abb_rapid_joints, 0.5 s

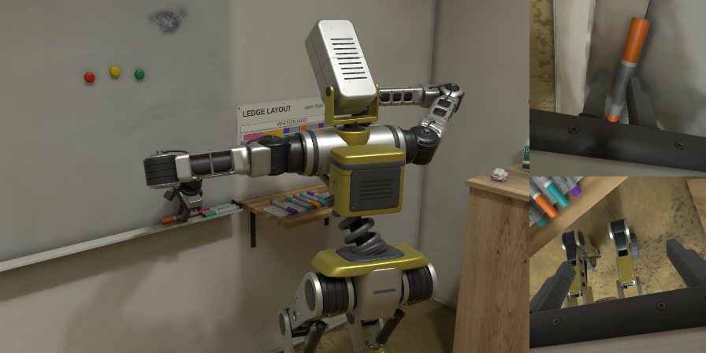R joints 119 47 -93 133 -63 90 -94, 280 -140 184, 0 0 -100, 0 -100 0, 110. L joints 94 101 -112 126 53 -58 149, 368 450 15, 46 18 -87, 81 32 50, 23. Torso joints 244. Base. Camera -1252 564 608, 93 -23 -28, -24 -97 -1
T_ROB_R: MoveAbsJ [119.1,47.0,-92.8,133.2,-62.8,90.0,-94.2], vmax, fine, tool0;
T_ROB_R: g_MoveTo 110.0;
T_ROB_L: MoveAbsJ [94.5,100.7,-111.9,125.7,53.0,-58.3,148.5], vmax, fine, tool0;
T_ROB_L: g_MoveTo 23.1;
Set_torso [244.2];
Set_base [0.0,0.0,0.0];

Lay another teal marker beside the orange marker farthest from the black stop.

T_ROB_L: MoveAbsJ [95.9,100.5,-104.0,133.5,62.1,-66.9,142.1], vmax, fine, tool0;
